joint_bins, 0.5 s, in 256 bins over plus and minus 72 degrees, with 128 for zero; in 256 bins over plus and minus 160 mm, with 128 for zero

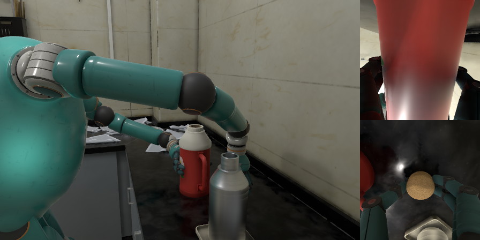R joints 78 59 -87 70 94 -63 86, 542 -339 36, -1 1 -100, 51 -86 -1, 43, tips 0 -30 146, 12 29 147, -12 30 147. L joints 62 10 -55 47 -41 48 -13, 487 -194 97, -6 -98 -17, 100 -6 0, 103, tips 0 61 146, 12 -60 147, -12 -59 147. Torso joints 464. Base. Camera -47 -880 471, 55 81 -22, 83 -56 0

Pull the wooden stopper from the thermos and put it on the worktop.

130 130 129 131 128 126 129 113 128 120 128 128 136 128 128 136 128 128 128 128 128 128 128 128 178 128 128 128 128 128 128 128 128 128 128 128 128 128
